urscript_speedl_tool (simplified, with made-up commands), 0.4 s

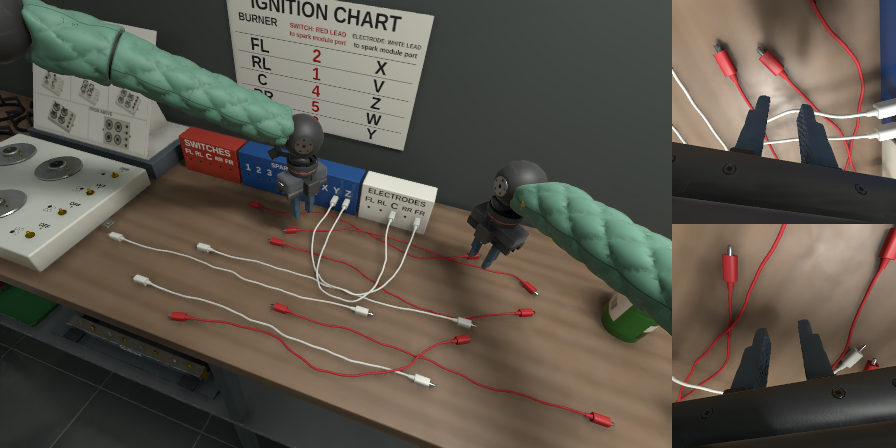R 369 578 520, 1 100 1, 49 0 -87, 28. L -45 578 651, 0 100 0, 76 0 65, 28. Base. Camera 663, 5 69 72, 100 -7 0

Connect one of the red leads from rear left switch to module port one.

right: speedl(in_tool([0.089, 0.245, 0.019, -0.01, -0.01, 0.79]), a=5)
right: rq_move(190)
left: speedl(in_tool([0.020, -0.142, 0.020, 0.00, 0.00, -1.11]), a=5)
left: rq_move(190)
set_base([0.000, 0.000, 0.000])
